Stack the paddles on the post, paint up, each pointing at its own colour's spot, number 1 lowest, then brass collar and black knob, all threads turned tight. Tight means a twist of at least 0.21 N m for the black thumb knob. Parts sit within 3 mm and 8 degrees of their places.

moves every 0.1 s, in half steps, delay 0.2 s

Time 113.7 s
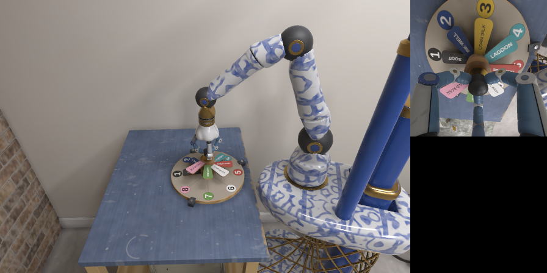C535 R499666456500600500593500464026t500478631i518509632m482509632e564555443

R500510500
R502508499
R502506499
hold
hold
R502504499500532500500
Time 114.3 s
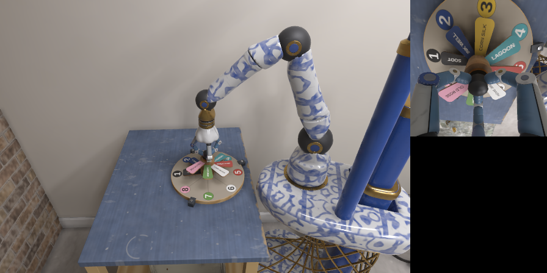C535 R499668456500600500593500463026t500478631i518509632m482509632e562556443

R502504499500568500500
R502504499500592500500
R502504499500606500500
R502506499501610497500
R502506499499612498500
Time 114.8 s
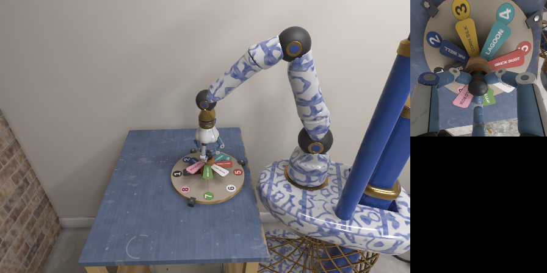C535 R499668456499600500561500421026t500478631i518509632m482510632e562556442

R503506501500612500500
R504506500502612499500
R504504500499614498500
R504506500499612498500e493502481
R504506500502612499500
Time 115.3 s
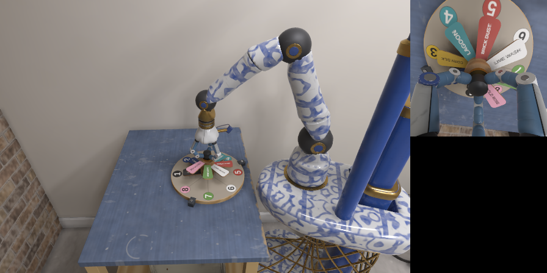C535 R499668456500600500462500408026t500478631i517509632m482510632e561556439

R504506500502612499500
R504506500499612498500
R504506500499614498500
R504506500500612500500t500508496m517491487
R504506500502610499500
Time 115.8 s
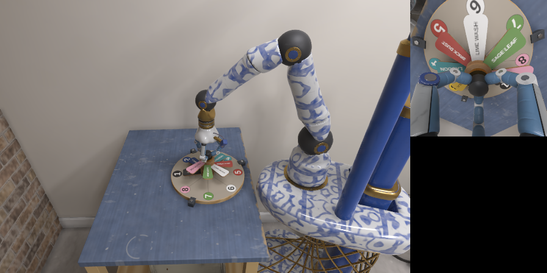C535 R499668456500600500401500489026t500479631i518510632m482511632e560556435

R504506500501612497500
R504506500499614498500
R504506500500614500500
R504506500500612500500
R504506499499610498500e490506474
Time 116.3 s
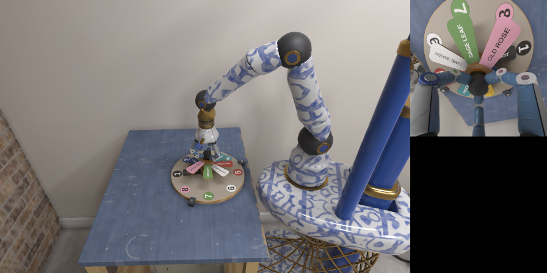C535 R499668456499600500442500581026t500478631i518510632m483511632e559557432

R504506499501612497500
R504506499501614497500
R504506499500612500500
R504506499500610500500
R504506499501614497500
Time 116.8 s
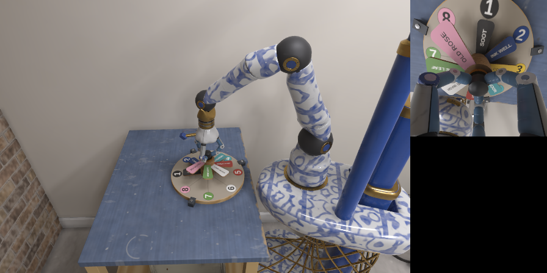C535 R499668456500600500541500591026t500478631i518509632m483510631e557558426

R504506499501612497500
R504506499500604500500
R504506499500564500500
hold
R502504499499504498500
